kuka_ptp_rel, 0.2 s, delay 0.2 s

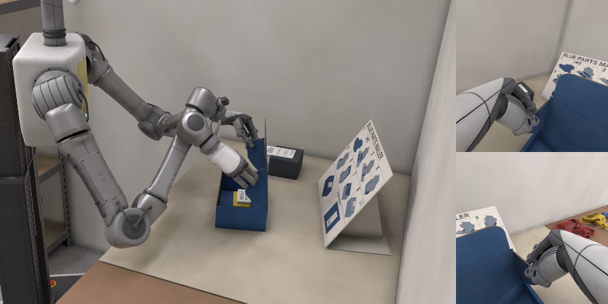R joints 23 28 -30 127 -12 -108 115, 611 -261 964, 61 22 -76, 34 -94 0, 0, tips 17 42 134, 26 57 135, 8 55 135, -11 50 129. L joints 41 11 -47 107 -8 -97 114, 666 -19 965, 45 -46 -76, -72 -69 -1, 0, tips 17 -42 133, 23 -57 134, 6 -54 135, -11 -48 129. Torso joints 714. Base. Camera 289 -1605 1696, 16 89 -43, 99 -16 5

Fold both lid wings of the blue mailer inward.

R: PTP_REL {A1 -1.02, A2 3.10, A3 3.25, A4 -0.31, A5 6.66, A6 6.54, A7 -4.63}
R: SET_ring({ring_x 0.0, ring_y -0.8, ring_z -1.0})
L: PTP_REL {A1 0.54, A2 2.83, A3 2.02, A4 -0.24, A5 6.40, A6 5.72, A7 -5.56}
L: SET_middle({middle_x -0.4, middle_y -1.0, middle_z 0.3})
L: SET_ring({ring_x -0.1, ring_y 1.2, ring_z -0.6})
